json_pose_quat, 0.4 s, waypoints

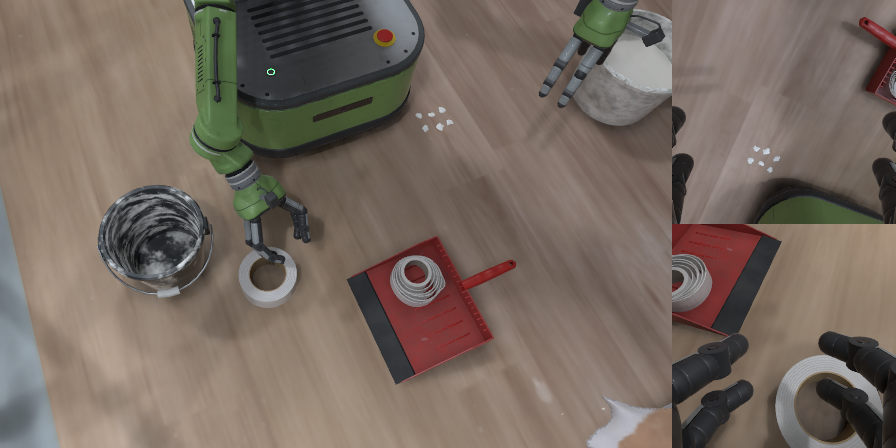R 462 -220 150, 69 24 -68, 32 -95 0, 46, tips 18 -31 147, 18 31 147, -18 31 147, -18 -31 147. L 435 345 372, 13 -5 -99, 41 -91 10, 126, tips 18 74 147, 18 -74 147, -18 -74 147, -18 74 147. Camera 818 -349 1101, -35 22 -91, 41 91 7
{"right": {"position": [0.462, -0.220, 0.150], "rotation": [0.065, -0.905, -0.149, -0.394], "gripper": 0.046, "thumb": [0.018, -0.031, 0.147], "index": [0.018, 0.031, 0.147], "middle": [-0.018, 0.031, 0.147], "ring": [-0.018, -0.031, 0.147]}, "left": {"position": [0.435, 0.345, 0.372], "rotation": [0.037, 0.974, 0.215, 0.058], "gripper": 0.126, "thumb": [0.018, 0.074, 0.147], "index": [0.018, -0.074, 0.147], "middle": [-0.018, -0.074, 0.147], "ring": [-0.018, 0.074, 0.147]}}

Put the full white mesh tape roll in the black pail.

{"right": {"position": [0.459, -0.220, 0.068]}, "left": {"position": [0.435, 0.345, 0.373], "rotation": [0.037, 0.974, 0.215, 0.059]}}
